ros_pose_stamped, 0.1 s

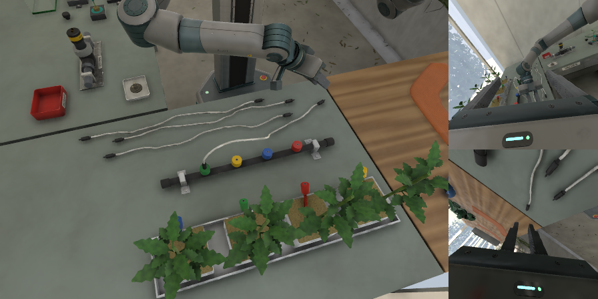R 604 -10 95, 4 72 -70, -90 -28 -33, 27. L 563 41 355, 6 -98 -19, -95 0 -31, 128. Camera 1051 -488 676, -47 17 -87, 33 94 1
right_pose: {position: {x: 0.6038, y: -0.0102, z: 0.0947}, orientation: {x: -0.775, y: 0.499, z: 0.194, w: 0.337}}
right_gripper: {position: 0.0274}
left_pose: {position: {x: 0.5635, y: 0.0407, z: 0.3553}, orientation: {x: 0.472, y: -0.610, z: 0.527, w: 0.357}}
left_gripper: {position: 0.1280}

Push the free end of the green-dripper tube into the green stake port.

right_pose: {position: {x: 0.6120, y: 0.0004, z: 0.0828}, orientation: {x: -0.749, y: 0.545, z: 0.258, w: 0.277}}
left_pose: {position: {x: 0.5634, y: 0.0406, z: 0.3554}, orientation: {x: 0.471, y: -0.610, z: 0.528, w: 0.356}}
